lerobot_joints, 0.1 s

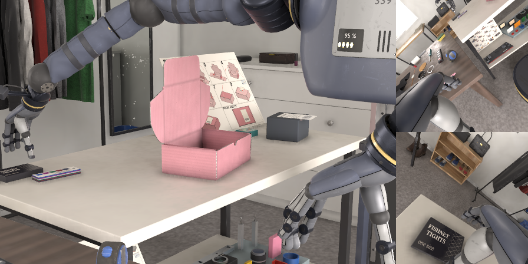R joints 35 90 -81 53 76 -37 79, 253 -864 63, 0 0 -100, -6 -100 0, 93, tips 15 -7 124, 21 100 125, 4 102 125, -12 101 122, -27 97 106. L joints 41 40 -44 104 83 -79 -45, 464 126 130, 0 0 -100, 1 100 0, 96, tips 15 12 123, 21 -106 124, 4 -106 126, -13 -106 122, -28 -104 102. Torso joints 719. Base. Camera 1085 399 413, -76 -61 -21, -63 78 0
{"right_j1.pos": 34.8, "right_j2.pos": 90.4, "right_j3.pos": -81.0, "right_j4.pos": 53.0, "right_j5.pos": 76.4, "right_j6.pos": -36.6, "right_j7.pos": 78.7, "right_grip.pos": 97, "right_thumb_x.pos": 15.0, "right_thumb_y.pos": -7.2, "right_thumb_z.pos": 124.4, "right_index_x.pos": 21.0, "right_index_y.pos": 100.3, "right_index_z.pos": 125.3, "right_middle_x.pos": 3.8, "right_middle_y.pos": 102.2, "right_middle_z.pos": 125.3, "right_ring_x.pos": -12.0, "right_ring_y.pos": 100.8, "right_ring_z.pos": 121.5, "right_little_x.pos": -27.4, "right_little_y.pos": 97.2, "right_little_z.pos": 105.9, "left_j1.pos": 40.9, "left_j2.pos": 40.4, "left_j3.pos": -43.7, "left_j4.pos": 104.0, "left_j5.pos": 83.4, "left_j6.pos": -79.4, "left_j7.pos": -45.1, "left_grip.pos": 100, "left_thumb_x.pos": 14.8, "left_thumb_y.pos": 12.0, "left_thumb_z.pos": 123.0, "left_index_x.pos": 21.0, "left_index_y.pos": -105.5, "left_index_z.pos": 124.3, "left_middle_x.pos": 4.0, "left_middle_y.pos": -105.9, "left_middle_z.pos": 125.8, "left_ring_x.pos": -12.5, "left_ring_y.pos": -106.4, "left_ring_z.pos": 121.6, "left_little_x.pos": -28.0, "left_little_y.pos": -104.2, "left_little_z.pos": 102.3, "t1.pos": 718.5, "forward.pos": 0.0, "left.pos": 0.0, "turn_left.pos": 0.0}

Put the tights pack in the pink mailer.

{"right_j1.pos": 34.2, "right_j2.pos": 87.1, "right_j3.pos": -81.0, "right_j4.pos": 51.4, "right_j5.pos": 74.0, "right_j6.pos": -35.3, "right_j7.pos": 80.5, "right_grip.pos": 89, "right_thumb_x.pos": 14.9, "right_thumb_y.pos": -2.5, "right_thumb_z.pos": 124.8, "right_index_x.pos": 21.0, "right_index_y.pos": 95.9, "right_index_z.pos": 125.3, "right_middle_x.pos": 3.8, "right_middle_y.pos": 97.0, "right_middle_z.pos": 125.3, "right_ring_x.pos": -12.5, "right_ring_y.pos": 96.3, "right_ring_z.pos": 121.6, "right_little_x.pos": -27.9, "right_little_y.pos": 96.8, "right_little_z.pos": 105.9, "left_j1.pos": 40.9, "left_j2.pos": 40.4, "left_j3.pos": -43.7, "left_j4.pos": 104.1, "left_j5.pos": 83.4, "left_j6.pos": -79.4, "left_j7.pos": -45.1, "left_grip.pos": 100, "left_thumb_x.pos": 14.7, "left_thumb_y.pos": 12.3, "left_thumb_z.pos": 123.5, "left_index_x.pos": 21.1, "left_index_y.pos": -105.4, "left_index_z.pos": 124.5, "left_middle_x.pos": 4.0, "left_middle_y.pos": -106.1, "left_middle_z.pos": 125.8, "left_ring_x.pos": -12.4, "left_ring_y.pos": -106.3, "left_ring_z.pos": 121.6, "left_little_x.pos": -28.2, "left_little_y.pos": -104.2, "left_little_z.pos": 102.8, "t1.pos": 718.5, "forward.pos": 0.0, "left.pos": 0.0, "turn_left.pos": 0.0}
